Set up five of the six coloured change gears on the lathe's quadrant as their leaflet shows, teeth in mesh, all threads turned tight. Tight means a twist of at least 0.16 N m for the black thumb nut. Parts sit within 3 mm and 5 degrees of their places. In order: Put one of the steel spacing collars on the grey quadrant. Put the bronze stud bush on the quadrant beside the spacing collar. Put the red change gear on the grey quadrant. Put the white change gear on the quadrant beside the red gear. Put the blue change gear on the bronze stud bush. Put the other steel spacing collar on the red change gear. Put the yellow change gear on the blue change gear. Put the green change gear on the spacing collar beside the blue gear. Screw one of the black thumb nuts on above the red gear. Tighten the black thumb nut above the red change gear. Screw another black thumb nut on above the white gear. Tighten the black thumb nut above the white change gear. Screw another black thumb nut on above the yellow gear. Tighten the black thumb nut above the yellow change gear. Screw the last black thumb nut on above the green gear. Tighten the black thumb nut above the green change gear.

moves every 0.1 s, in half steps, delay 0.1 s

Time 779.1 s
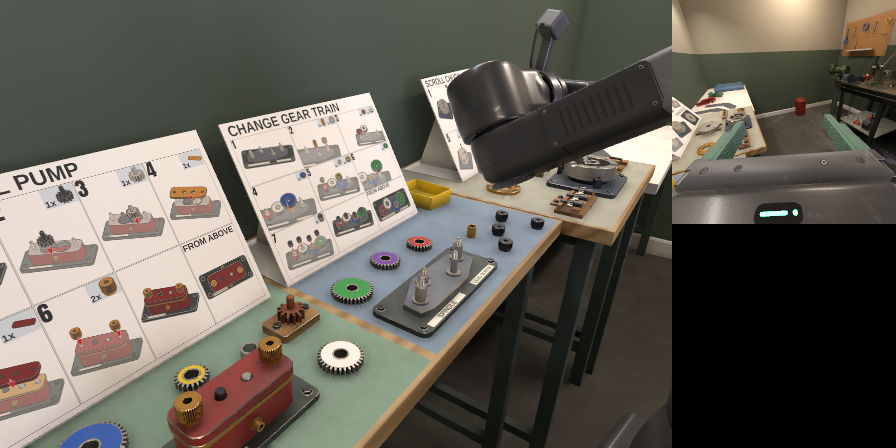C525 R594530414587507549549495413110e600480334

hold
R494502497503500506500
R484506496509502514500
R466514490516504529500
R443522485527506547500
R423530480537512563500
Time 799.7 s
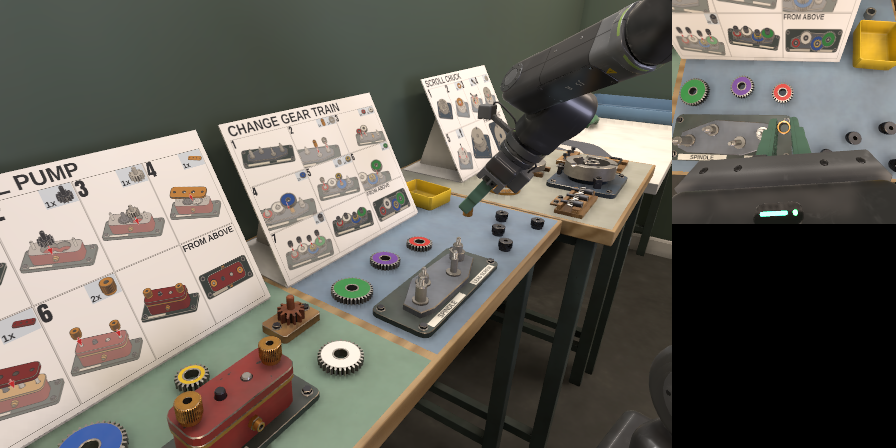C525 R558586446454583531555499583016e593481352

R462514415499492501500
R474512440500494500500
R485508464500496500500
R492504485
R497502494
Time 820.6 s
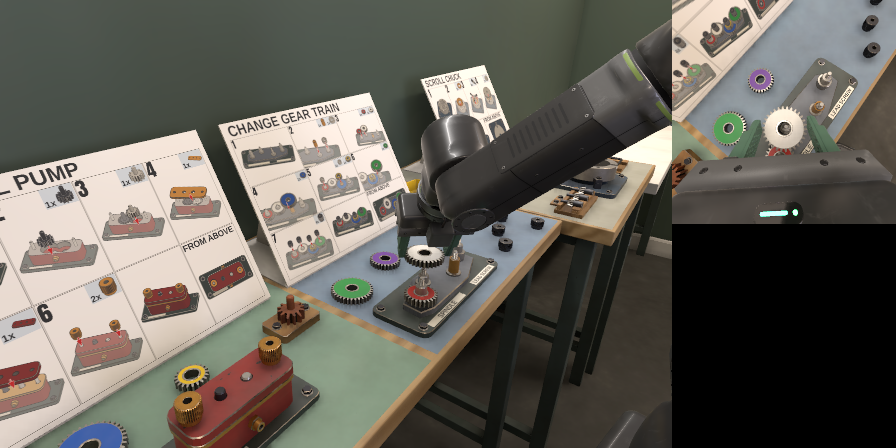C525 R535593418499585553600500503063e586481343

R501502501500502500500
R501500499
hold
hold
R500502500
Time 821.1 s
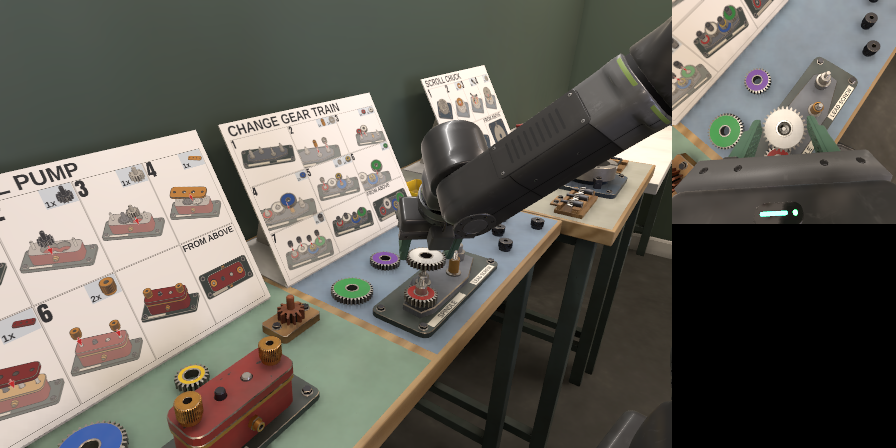C525 R536594419499585553600500502063e584481344

R500506500501498501500
R500512500
R500516497
R500520500
R500522500
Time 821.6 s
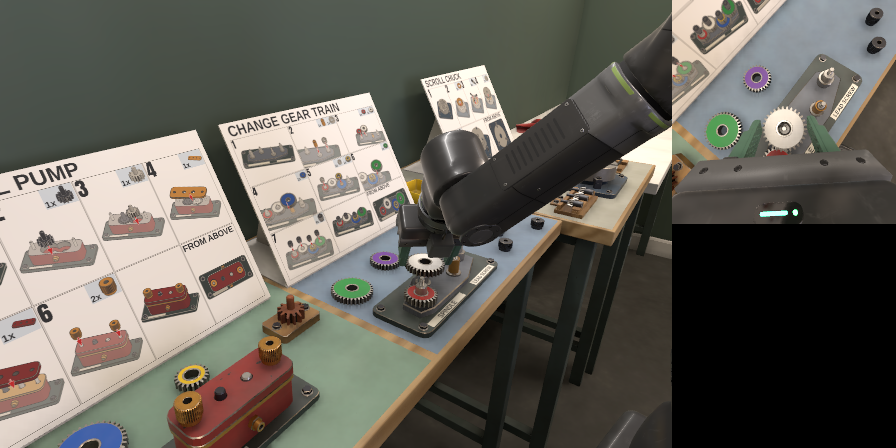C525 R535597418498585553600500502063e583481345

R501522499
R501518499
R500510500
R500506500
hold
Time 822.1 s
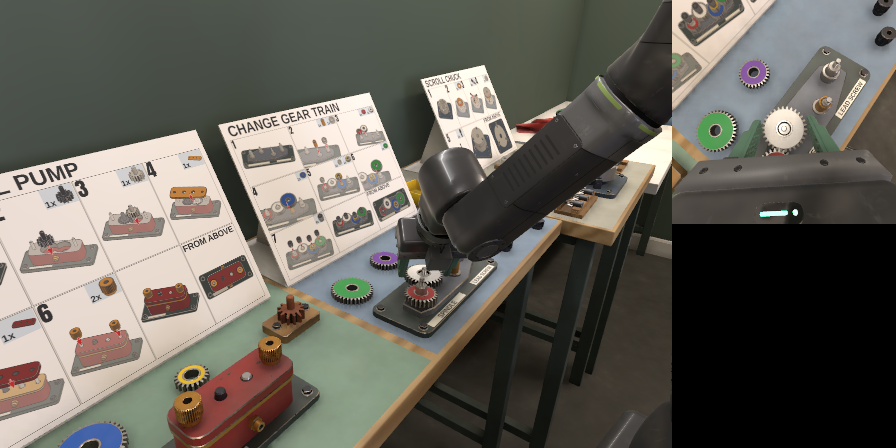C525 R535602419499585553600500502063e578482348

hold
hold
R501500499500500500517
hold
hold
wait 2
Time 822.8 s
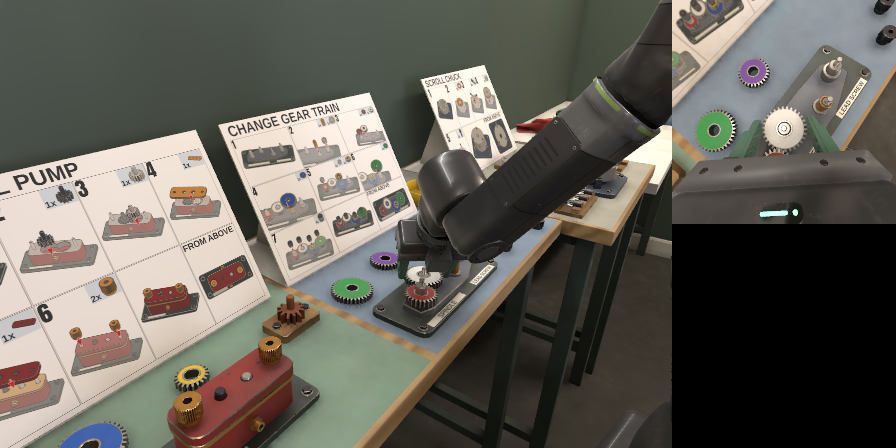C525 R535603419499585553600500503071e578482349

hold
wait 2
R500492500
R499484499
R487474490500498500500
R473464480500496500500
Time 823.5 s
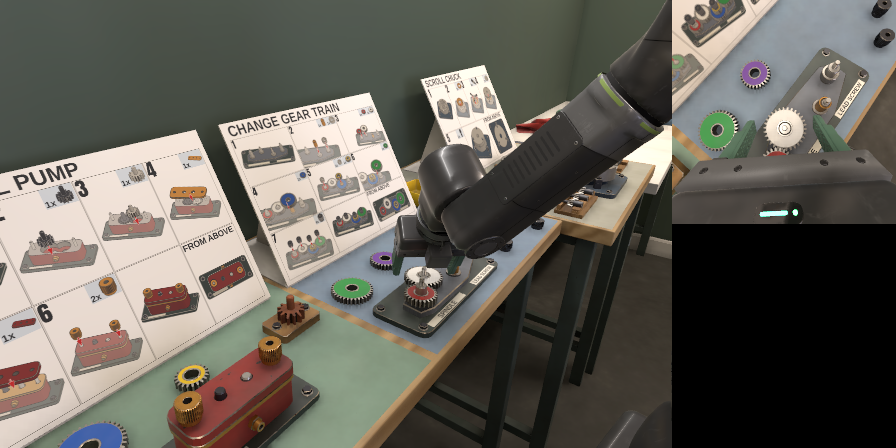C525 R535600418498585553600500503080e579482348

R452456463500496500500
R432454450500494500516
R419456440501492501500
R412456436501492501500
R409462433500492500500
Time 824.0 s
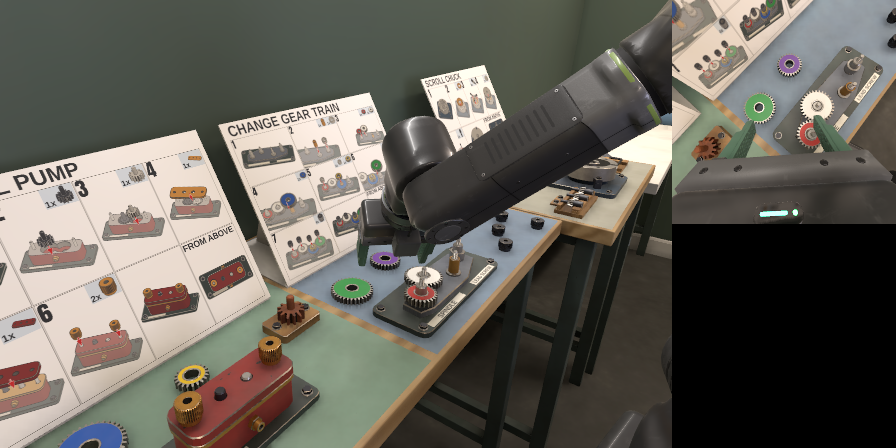C525 R518589406495584554600501508093e582481341

R407468432500492500500
R407478432501490501500
R406488431501490501500
R403494431501492501500
R403498431501492501500
